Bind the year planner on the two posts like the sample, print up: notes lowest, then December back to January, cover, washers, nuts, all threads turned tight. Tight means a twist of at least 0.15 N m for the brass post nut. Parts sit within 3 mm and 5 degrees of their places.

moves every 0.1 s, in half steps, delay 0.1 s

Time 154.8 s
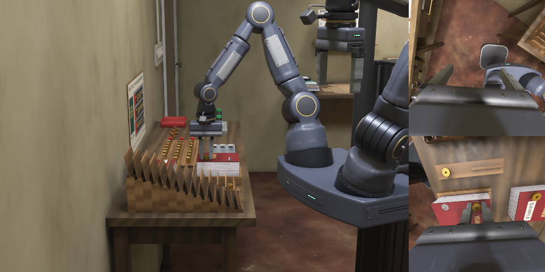C515 R499636673500600500401500514021e545517691 L572550524500600500463500593110e639511559

R502500502500620498500
R502500502500620498500
R502498500500618500500
R504500500500618500500
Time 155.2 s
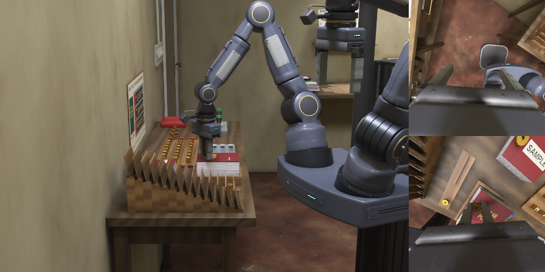C515 R499636673500600500449500586021e545516687 L572550524500600500463500593110e639511559

R504500500500618498500
R504500500500620498500
R504500500500618500500
R502500500500620500500e499496468
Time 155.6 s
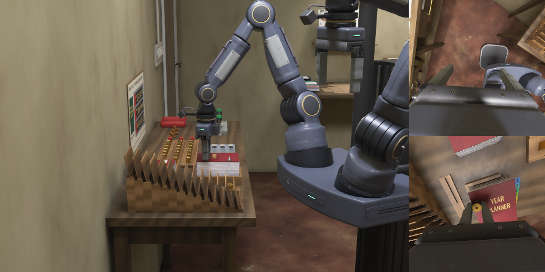C515 R499636673500600500533500594021e545515683 L572550524500600500463500593110e639511559

R502500500500622500500
R502500500500620500500
R502500500500618500500
R502500500500622500500
